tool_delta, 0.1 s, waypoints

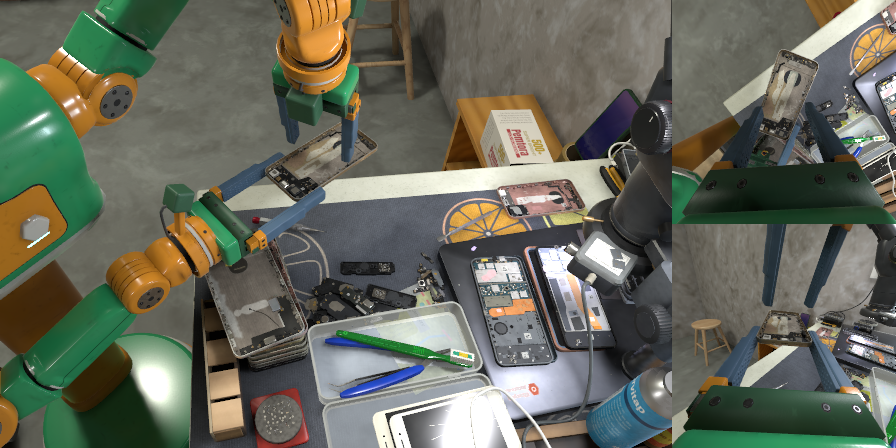R -34 504 448, 73 -2 68, 68 1 -73, 69. L -4 455 466, 4 97 24, 93 5 -36, 62. Camera 640, 3 80 60, 100 -4 0

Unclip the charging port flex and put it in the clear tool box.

R499500500500500500491 L495502493508503475488
